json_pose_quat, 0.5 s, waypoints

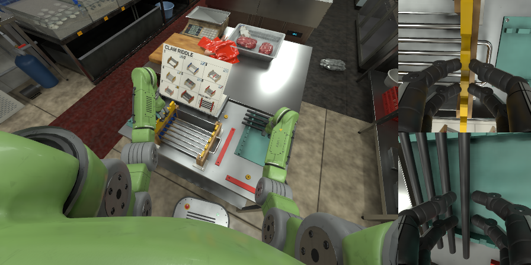R 612 -273 60, 36 -9 -93, -90 22 -38, 18, tips 18 -17 146, 18 17 147, -18 17 147, -18 -17 147. L 508 324 145, 0 -3 -100, 24 97 -2, 6, tips 18 11 146, 18 -11 146, -18 -11 145, -18 11 145. Base. Head 13 60. Camera 99 16 784, 49 11 -87, 23 -97 0
{"right": {"position": [0.612, -0.273, 0.060], "rotation": [0.118, -0.608, 0.771, -0.150], "gripper": 0.018, "thumb": [0.018, -0.017, 0.146], "index": [0.018, 0.017, 0.147], "middle": [-0.018, 0.017, 0.147], "ring": [-0.018, -0.017, 0.147]}, "left": {"position": [0.508, 0.324, 0.145], "rotation": [0.003, 0.121, 0.993, -0.012], "gripper": 0.006, "thumb": [0.018, 0.011, 0.146], "index": [0.018, -0.011, 0.146], "middle": [-0.018, -0.011, 0.145], "ring": [-0.018, 0.011, 0.145]}, "base": [0.000, 0.000, 0.000], "head": [0.229, 1.045]}

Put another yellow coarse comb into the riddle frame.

{"right": {"middle": [-0.018, 0.017, 0.146], "ring": [-0.018, -0.016, 0.147]}, "left": {"position": [0.508, 0.325, 0.111], "rotation": [0.005, 0.121, 0.993, -0.011], "gripper": 0.000, "thumb": [0.018, -0.003, 0.139], "index": [0.018, 0.010, 0.135], "middle": [-0.018, 0.009, 0.135], "ring": [-0.018, -0.009, 0.135]}, "head": [0.226, 1.042]}
